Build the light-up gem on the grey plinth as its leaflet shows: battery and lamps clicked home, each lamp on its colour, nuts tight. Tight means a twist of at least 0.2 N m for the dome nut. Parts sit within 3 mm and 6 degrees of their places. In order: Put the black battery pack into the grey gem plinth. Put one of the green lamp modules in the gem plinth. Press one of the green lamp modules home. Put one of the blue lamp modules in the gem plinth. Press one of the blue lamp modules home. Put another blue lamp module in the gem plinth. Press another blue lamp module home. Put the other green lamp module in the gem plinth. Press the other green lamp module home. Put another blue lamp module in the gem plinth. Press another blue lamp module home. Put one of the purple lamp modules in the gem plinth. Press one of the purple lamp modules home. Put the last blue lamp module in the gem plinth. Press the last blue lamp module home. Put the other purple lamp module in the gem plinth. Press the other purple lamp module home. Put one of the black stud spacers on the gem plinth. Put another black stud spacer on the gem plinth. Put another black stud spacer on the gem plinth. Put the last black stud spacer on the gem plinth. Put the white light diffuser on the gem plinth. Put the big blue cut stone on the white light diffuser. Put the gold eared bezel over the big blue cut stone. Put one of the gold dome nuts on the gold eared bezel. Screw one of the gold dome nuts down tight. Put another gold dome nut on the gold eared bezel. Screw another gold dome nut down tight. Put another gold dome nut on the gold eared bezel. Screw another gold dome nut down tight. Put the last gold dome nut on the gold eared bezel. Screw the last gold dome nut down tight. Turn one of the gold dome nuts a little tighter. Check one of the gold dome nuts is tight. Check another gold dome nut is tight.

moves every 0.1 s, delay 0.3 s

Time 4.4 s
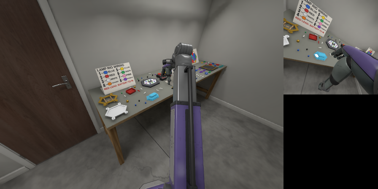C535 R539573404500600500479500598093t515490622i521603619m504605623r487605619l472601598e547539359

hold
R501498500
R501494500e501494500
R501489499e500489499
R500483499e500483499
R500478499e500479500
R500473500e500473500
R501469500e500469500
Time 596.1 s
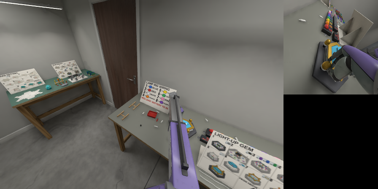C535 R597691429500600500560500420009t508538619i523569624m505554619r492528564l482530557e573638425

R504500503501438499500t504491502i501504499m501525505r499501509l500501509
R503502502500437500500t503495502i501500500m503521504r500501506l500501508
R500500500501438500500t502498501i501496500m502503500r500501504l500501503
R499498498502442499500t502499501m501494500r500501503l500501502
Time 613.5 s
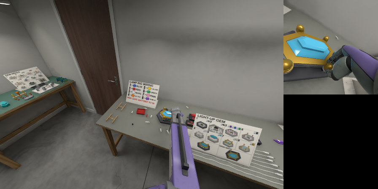C535 R585691416500600500574500567019t515531623i524564623m506567624r491532579l482532570e562638369

R501498499499550500500t510531484i497484495m500479491r500499496l501500496
R501498498499551500500t513531484r500499496l501499496
R501498498499551500500t515531484r500499496l501499496
R500498498499550500500t516531483m497478490r500499496l501500496
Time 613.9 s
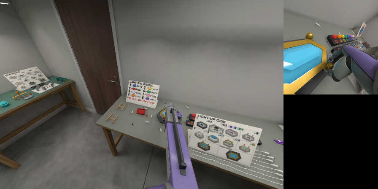C535 R585691416500600501599500510015t508534620i524562622m506566622r491530574l483531565e554638382

R500498498499547500500
R500498498499532500500t517531483i495486495m496478489r500499496
Rt518531483i494485495r500500496l500500498
hold
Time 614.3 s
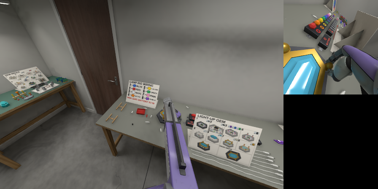C535 R585691416500600501584500446014t507535620i526561622m509566623r492529570l484530559e555638400

Rt520532482i495484494m501481491r500500496
hold
R499498498t511517493i497490497m501491496r500500499
R500498501501499501500t497501499i501498499m497501500r500500501
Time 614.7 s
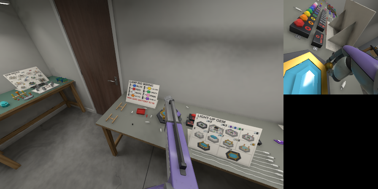C535 R585691416501600500572500431013t507535620i525562622m503564622r492529567l484531557e558639407

R501498501501498501500t496500499m497502500
R501498500500496500500i500498499m498502500
R500499500500484500500t499500500i499499500m499502500
R500500500500464500500t500499500
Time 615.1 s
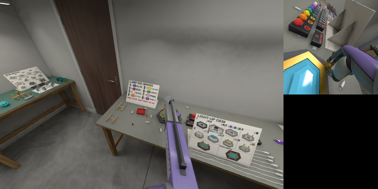C535 R585691416500600500573500431016t509534621i526565622m504564622r492528566l484531556e558639407

R500500499500447500500t501495500i500503500m500505500r500500501l500500501
R500499498501440499500t505490500i499507500m501507500r500500503l499500505
R500498498501439499500t506492501m502506500l500499507
R500498499501439500500t506496502i499504501m503503501r500503506l499501509
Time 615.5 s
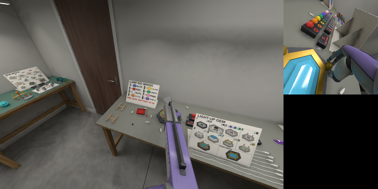C535 R585691416500600500590500456019t507532620i525566623m503566622r492528567l484531557e556638403

R500499499501439500500i499500500m502500501r500502506l500501505
R500499499501438500500i499498500m501498500l500501504
R501498499502451499500t501501500m500498500r499501503l500501502
R501497499502473499500r499501503l500501502
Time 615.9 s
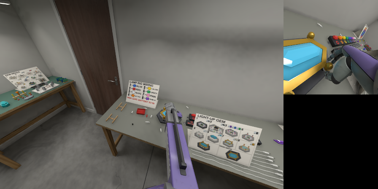C535 R585691416499600499594501534034t513524622i525573623m505573623r492530573l483530564e555638382

Rl500501502
R500499499501498500500r500500501l500501504
Rl500501502
Rl500500502
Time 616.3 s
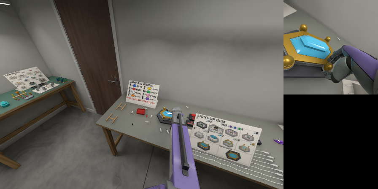C535 R585691416500600499563500577031t514525622i524571623m506571623r491531577l483532567e563638369

Rt501502500m501499500
Rt501505500i500496500m501495500
Rt500509500i500493500m500492500
Rt500510500i500490500m500490500
Rt500499500i500491499m500498500
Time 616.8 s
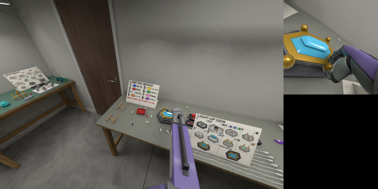C535 R585691416501600500563500578030t515526622i524571623m506570623r491531578l482532570e563638368

Rt501513495i499497499m500494497r500499498l500500499
Rt503526488i498491497m499487494r500499496l501500497
Rt504532485i498489496m499485493l501499496
R500499500t503525489i498491497m499488494r500499496l502499496
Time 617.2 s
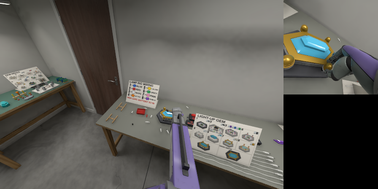C535 R585691416501600500563500578020t515529623i524563623m507565624r491531579l482532570e563638368

R500499500500501500500t503525489i498489497m499486494r500499496l501499496
R500499500500505500500r500499496l501500496
R500499500500519501500t503528487i498487496m500484493r500499496l501499496
R500499500500535501500t502525489i499489497m500486494r500499496l501500496
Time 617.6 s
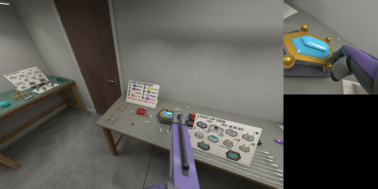C535 R585691416500600500563500578017t515532622i523563622m506565623r491530575l483531565e563638368

R501499499500545500500t502524490m500485494r500499496
R501499499500549499500t505527488i498489497m499483493r500499496l500500498
R501499499500550500500t508525489i498491497r500500496l500500498
R501499499500550500500t510528487i497489497m497479491r500500496
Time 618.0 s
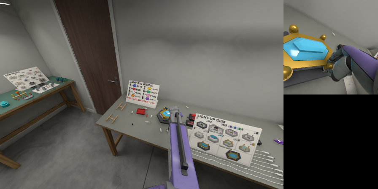C535 R584691416499600500583501555016t513533621i524562622m507566623r491529570l484530560e560638371

R501499497499551500500t512531484i497489497m497476489r500500496
R500498497499551500500t513533483i497488496m498476488
R500498497499551501500t516532483i496486495r500500497
R499498500499547501500t517532483
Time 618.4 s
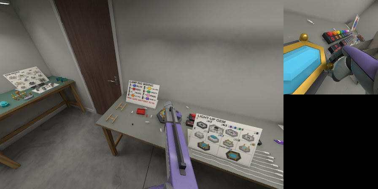C535 R585691416500600501600500494015t508534620i525561622m506566623r492528566l484531557e553638386

R499498500499532501500
Rt523532483i496484495m493476488
Rt525532483m493475487
Rt523530483i497481494m495478489
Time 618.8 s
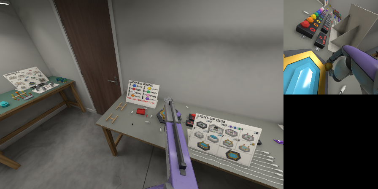C535 R585691416501600501576500436013t503536619i524562622m512566623r492528565l484531556e556638404

Ri497478492m498485492
Rt509514494i498487497m500502501r500500499
R504501503501499500500t497498500i499498499m501510505r500500501l500500501
R504501503501497500500i500498500m502510505r500500499l500500499
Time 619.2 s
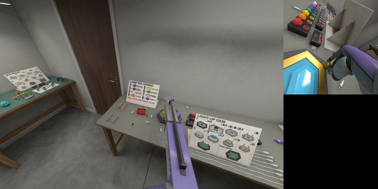C535 R584691415500600500572500431005t511539619i524567623m505550616r492528565l484531556e558638408

R504501503501495500500t499497501i500498500m501510505r500500499l500500499
R504501503500483500500i500498499m501511504r500500499l501500500
R505502503500464500500t500498500i499499499m501511504l500500501
R504502503501447500500t500495500i499502499m501516504r500500501l500500502
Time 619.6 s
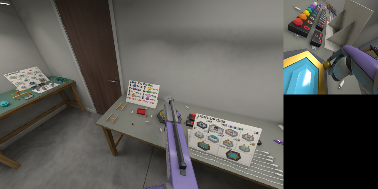C535 R584691416500600500573500432007t509537619i524569624m505550616r492528566l483531556e558638407

R503501503501440500500t503490501i499505500m502520505r500501505l500499505
R503500504501438500500t504490502i500505500m502525506r500501506l499500507
R502501503500437500500t505493502m503523505l500500508
R500500500501438500500i501499500m501505501r500501503l499502509
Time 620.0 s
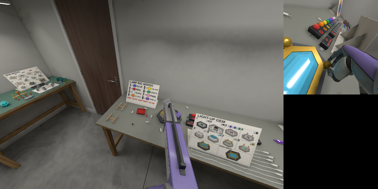C535 R584691416500600500596500473015t509533620i523572623m505556617r492528566l483531557e554638398

R499499499501438500500t502499500i501497500m499494500r500501503
R501497499502450499500i500496500m499490499r499501503
R502497499503472499500t501500500i500497500r499501503
Rr499501503l500501502
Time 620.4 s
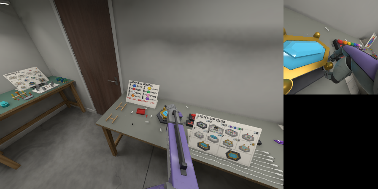C535 R585692416500600499586501551037t514525622i524574623m508580624r492530573l482531566e557638377

Rr500501502l500501502
hold
R500499500t500501500i500499500m500499500l501500501
Rt500505500i500495500m500495500l501500501
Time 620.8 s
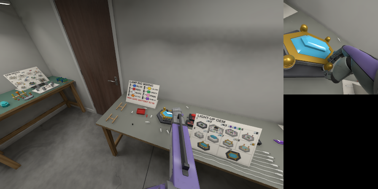C535 R585691416501600500563499578031t515525622i524571623m507571623r491531577l481532569e563638368

Rt500508500i500492500m500492500
Rt500510500i500490499m500490500
Rt501502499i500499499m499499499
Rt502512495i499495499m499494497r500499497l501500498
Rt503525487i497489496m499487493r500499496l501499496
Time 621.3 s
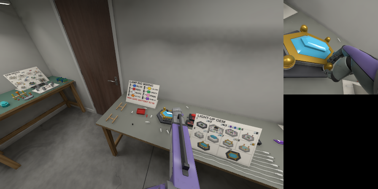C535 R585691416500600501563499578021t515530622i524565623m507567623r491531578l482532570e563638368

Rt503524489r500499496l502499496
Rt502522491i498487497m500485495r500499496l502499496
R500499499500501500500r500499496l502500496
R500499499500505500500r500499496l501499496
R500500499499519501500r500499496l501499496
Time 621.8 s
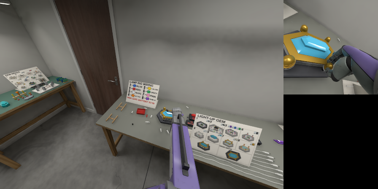C535 R585691416500600501563499578017t516533620i523564622m506567622r492531575l482531567e563638368

R500500499499534501500t502523490i498487496m499485493r500499496l500499496
R500500499500545500500m499484493r500499496
R500500498500549500500t504525488i497487495m498481491r500499496
R501500497500551500500t508527487i496486495m498478490r500500496l501501498
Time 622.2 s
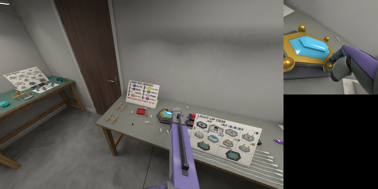C535 R585691416500600501570500571016t515533621i524563623m507567623r492529571l484530562e562638369

R501500497499551500500t510528486i496485495m498476489r500500496
R501499495498551500500m498475488
R501499495499551500500t513527486r500500497l500501500
R500499495499551500500
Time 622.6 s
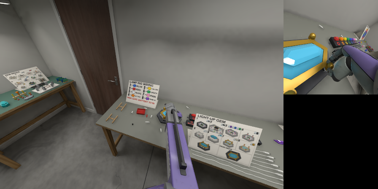C535 R585691417499600502598500519014t510536620i524560622m507569624r492528567l483530558e554638382

R499499495499549500500t518527486
R499500495498533501500
R498502495498516501500
hold
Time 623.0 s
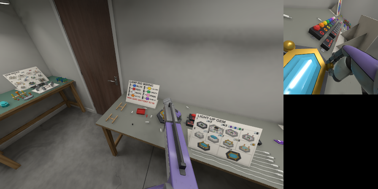C535 R585691416500600502593500462011t505537619i525559622m504568623r492528565l483531557e555638400

Rt499525487i497488496m503480492
Rt495518490
Rt494511494i498489496m501486494r499500500l500500502
R495503500500501501500t491496502i499498499m499496498r499501505
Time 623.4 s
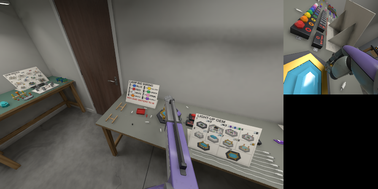C535 R585690417501600501573500431002t524543617i524555621m503565622r492529564l483531557e558638407

Rt491479507i500510501m500507501r499501506l500499509
Rt490472508i501513501m501510501r500502511l500501512
R495498499500499501500t488467509i500511501m501510502
R496490498t487465508i500506500m500507501r500502506
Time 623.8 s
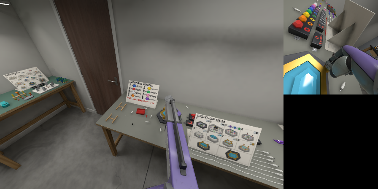C535 R586690416501600500572500430000t527550614i523559622m505562622r492529566l483531558e558638408

R499480496500495500500t491487501m500502500
R502476492500488500500t498501500l500501502
R502480489500482500500t500507499
R503487487500479500500m500499500
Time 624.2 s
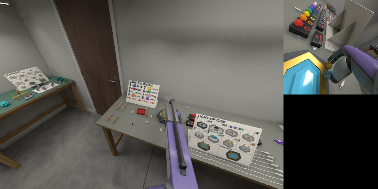C535 R585689416500600500572500431037t517520623i524572623m506573623r492531577l482532569e558637407

R503493487500479500500l500500501
R503496486500479500500
R503497486500479500500
R503497486500478499500
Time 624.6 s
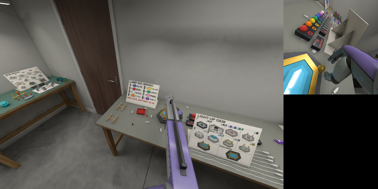C535 R585682413500600500584500446036t514521622i524572623m506573623r491532579l482533570e556631399

R503497486500478499500
R503497487501479500500
R502497489501482500500
R502497491500487500500
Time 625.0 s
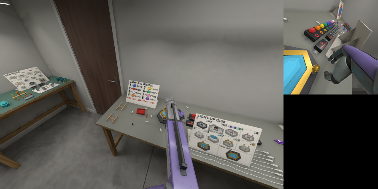C535 R587681408500600500596500473035t514522622i524572623m506572623r491532579l482532570e555629387

R501498495500492500500
hold
R500500499
hold
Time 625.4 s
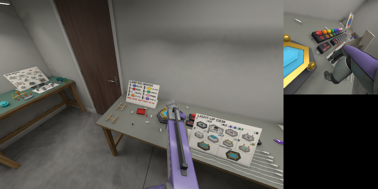C535 R587680404500600500600500497035t514522622i524572623m506572623r491532579l482532570e555629376

hold
B501501500
B505508507
B512518517
B516525524
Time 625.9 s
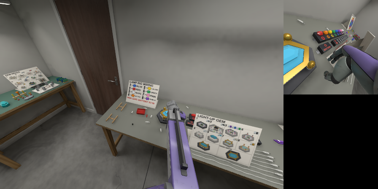C535 R587680403500600500600500500035t514522622i524572623m506572623r491532579l482532570e555629375

B515522522
B508511512
hold
hold
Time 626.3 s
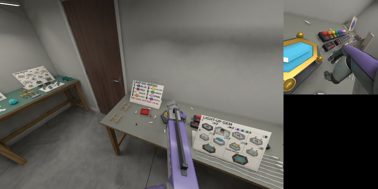C535 R587680403500600500600500500035t514522622i524572623m506572623r491532579l482532570e555629375

hold
hold
hold
hold
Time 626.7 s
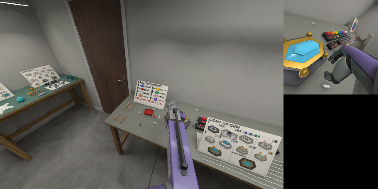C535 R587680403500600500600500500035t514522622i524572623m506572623r491532579l482532570e555629375

R499499501500497500500
R498499503500494500500
R496499505500488500500
R494499507500484500500
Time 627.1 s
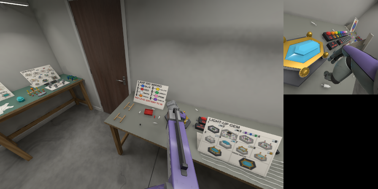C535 R587680403500600500600500500035t514522622i524572623m506572623r491532579l482532570e555629375

R492499509500481500500
R492499510501480500500
R493499510501479500500
R493499510501479500500
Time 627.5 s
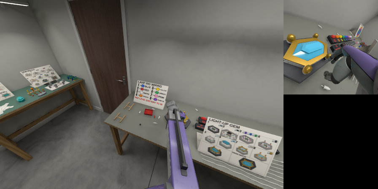C535 R586680406500600500599500517035t514522622i524572623m506572623r491532579l482532570e555629373

R492499510500479500500
R492499510500479500500
R492499510501479500500
R493500510501479500500
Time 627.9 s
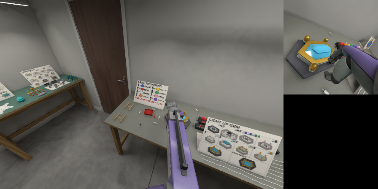C535 R583680410500600500590500543035t514522622i524572623m506572623r491532579l482532570e554628370

R493502509501479500500
R493504509500481500500
R495508506500486501500
R497510504500491501500
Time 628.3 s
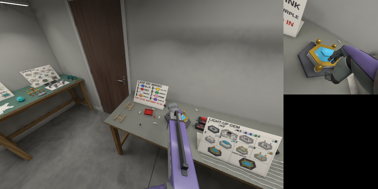C535 R579680414501600500575500566035t514522622i524572623m506572623r491532579l482532570e556628368

R499508501
R499503500501498500500
hold
hold
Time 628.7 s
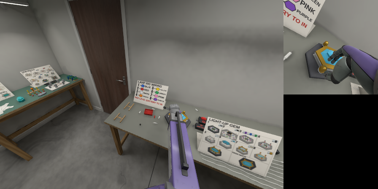C535 R577683416500600500562500579035t514522622i524572623m506572623r491532579l482532570e558631368

hold
hold
hold
R500500500
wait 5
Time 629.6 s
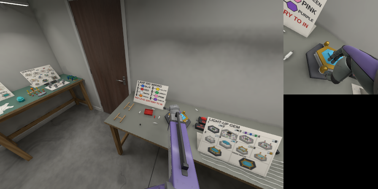C535 R577684416500600500561500579035t514522622i524572623m506572623r491532579l482532570e558632368

hold
R499503500
R499508500
R499512500
R500514499
R500513499
R500511499
R500506500
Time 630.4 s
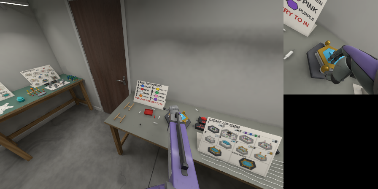C535 R577686417500600500561500579035t514522622i524572623m506572623r491532579l482532570e558634368

hold
hold
hold
Rt501503500i500498500m500497500
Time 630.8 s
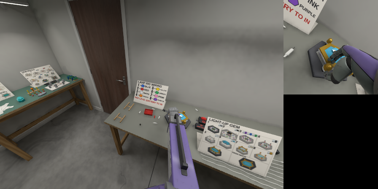C535 R577691417500600500561500579035t514522622i524572623m506572623r491532579l482532570e558638368

Rt501506500i500495500m500493500
R501499499499501500500t500509500i500492500m500490500
R501499499499505500500t500511500i500490500m500489500
R500499500500519500500t500505501i500494500m500499500
R499500500500535500500t501507497i499499499m500495497r500499498l501500499
R499500500500545500500t503521490i498494497m499487493r500499496l501499496
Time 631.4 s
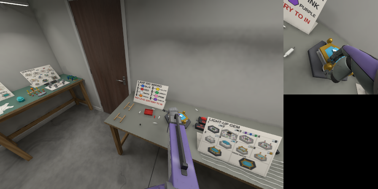C535 R577691417500600500561500579024t515528622i524568623m506566623r491532579l482532570e558638368

R500500499500549500500t505531483i498487495m499479490
R500499499500550499500i498486495r500499496l501499496
R500498499499550499500t508530485i497483495m499478490r500499496l502500496
R500498500499551500500t510530485i497483495r500499496l502500496
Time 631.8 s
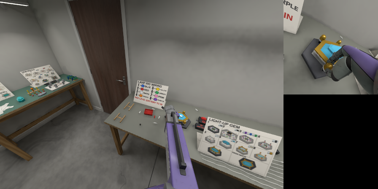C535 R577691417499600500586501550018t514532621i523564622m506566623r492531577l482532569e551638375

R500498500499551500500t512530484m496477489r500499496l501500496
R500498499499551500500t514531484m493476489r500499496l500499496
R499498498499548500500
R499498498499532500500t517531484i497486496m493475488r500499496l500500497
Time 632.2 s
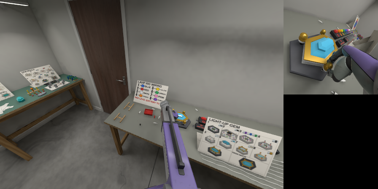C535 R577691416500600501599500487016t508533620i524563622m512566623r492530573l484531563e547638391

Rt518530484i496485495m498478489r500499496
hold
Rt520530484i496484494m501480490r500500496l500500499
R499499498i495483494m505484492
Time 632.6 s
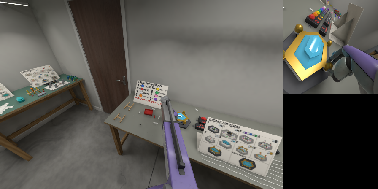C535 R577691417501600500576500435013t507535620i525562622m505564623r492529569l483530559e550638407

Rt509516494i497489497m503493497r500500499
Rt495499500i500496500m498508504r500500501l500500501
R503500501500498500500i501496499m496508503
R502500501500496500500t495499499i500497499m497508502r500500501
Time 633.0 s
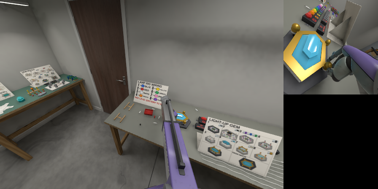C535 R577691416500600500574499433009t513536620i525566623m502553619r492528565l483531557e551638408

R501500500500484501500t498499499m499504501
R500500500500464501500t500499500i499500500m500503501r500500501l500500501
R500499499500447500500t501494500i500504500m500506500r500500502l500500502
R500499498501441500500t505491501i499507500m502508500r500500503l500501505
